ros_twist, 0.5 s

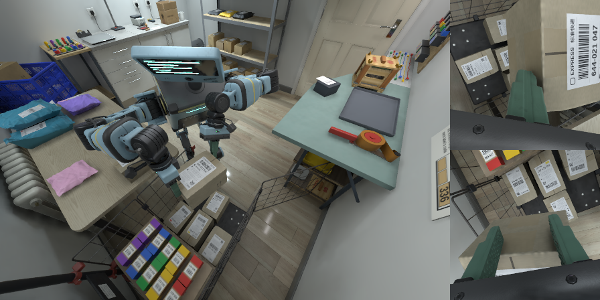R 607 -279 977, 18 -2 -98, -96 -24 -16, 54. L 547 -90 977, 38 -33 -86, -5 -94 34, 0. Base. Camera 921 -232 1490, -56 29 -77, 48 88 -2

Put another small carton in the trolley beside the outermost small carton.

right_twist: {linear: {x: 0.000, y: 0.000, z: 0.000}, angular: {x: 0.00, y: 0.00, z: 0.00}}
right_gripper: {position: 0.054}
left_twist: {linear: {x: 0.000, y: 0.000, z: 0.000}, angular: {x: 0.00, y: 0.00, z: 0.00}}
left_gripper: {position: 0.000}
cmd_vel: {linear: {x: 0.000, y: -0.003}, angular: {z: 0.052}}
